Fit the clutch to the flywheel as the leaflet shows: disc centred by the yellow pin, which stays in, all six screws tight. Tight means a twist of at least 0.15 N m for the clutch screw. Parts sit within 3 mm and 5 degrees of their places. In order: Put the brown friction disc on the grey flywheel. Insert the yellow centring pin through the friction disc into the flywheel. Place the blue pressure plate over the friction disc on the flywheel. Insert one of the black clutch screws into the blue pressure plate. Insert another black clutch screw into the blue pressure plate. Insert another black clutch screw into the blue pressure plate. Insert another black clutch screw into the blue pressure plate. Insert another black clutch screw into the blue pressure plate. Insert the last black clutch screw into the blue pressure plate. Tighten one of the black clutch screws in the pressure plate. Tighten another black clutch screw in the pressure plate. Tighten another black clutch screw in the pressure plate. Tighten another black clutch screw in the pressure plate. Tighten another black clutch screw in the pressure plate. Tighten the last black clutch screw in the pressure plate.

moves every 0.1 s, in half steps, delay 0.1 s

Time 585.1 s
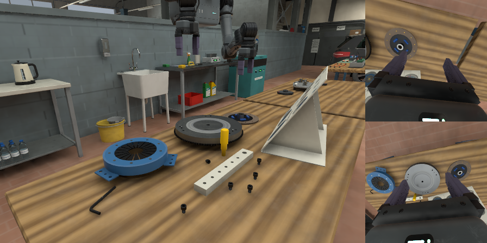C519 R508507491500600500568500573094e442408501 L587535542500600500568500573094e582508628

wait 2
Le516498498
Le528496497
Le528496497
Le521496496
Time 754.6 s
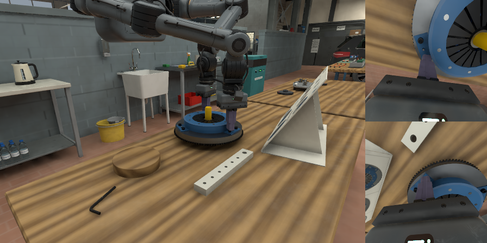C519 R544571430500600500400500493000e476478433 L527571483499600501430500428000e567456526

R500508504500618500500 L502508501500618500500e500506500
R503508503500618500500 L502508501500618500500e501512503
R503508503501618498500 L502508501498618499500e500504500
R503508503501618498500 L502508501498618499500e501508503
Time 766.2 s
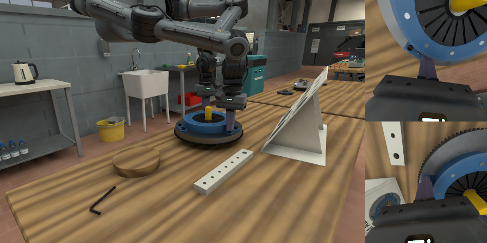C519 R544571430500600500417500556000e475482434 L527572483499600501401500487000e567456526

R503508503500620500500 L504508502498618499500e500502500
R501508503501618498500 L504508500500618500500e497506497
R501508503501618498500 L503508499500620500500e497508497
R501508503501618498500 L503508499498618499500e501510503
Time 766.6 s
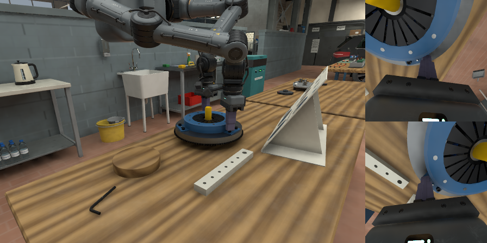C519 R544572430500600499492501600000e474485435 L527572483499600501428499569000e567456526

R503508503500618500500 L503508499498618499500e499500497
R503506503500618500500 L503506499500620500500e494488489
R503504503501610498500 L503504499500610500500
R502504501501570498500 L501502498498568499500
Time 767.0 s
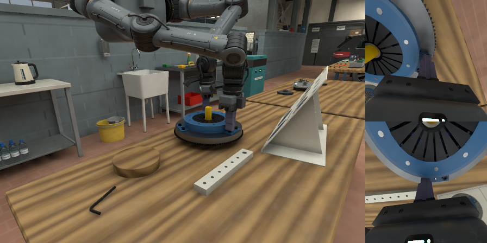C519 R544572430499600499573501569000e474488437 L528572483500600501508499600000e566455525

L501502498498526499500
hold
hold
R502498501501452498500 L502498501500452500500
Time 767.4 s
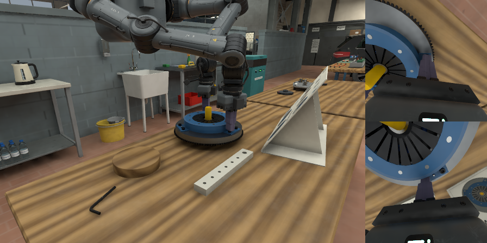C519 R544572430499600500590501544000e474489437 L528572483500600500538500592000e566453524

R503494499501402498500 L501494503500402500500
R501494498500384500500 L501494503500384500500
R499498497500384500500 L499498502500384500500e508524517
R498500499500384500500 L500502500500384500500
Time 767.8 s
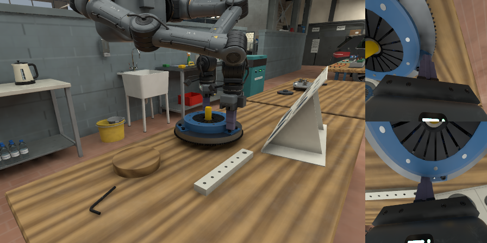C519 R545571430500600500560500580000e474487436 L528571483500600500491500600000e568457527

R501500498500384500500 L500502500500384500500
R502500501500384500500 L500500500500384500500
R499500502500384500500 L500500500500384500500
R498500499500384500500 L498502499500382500500
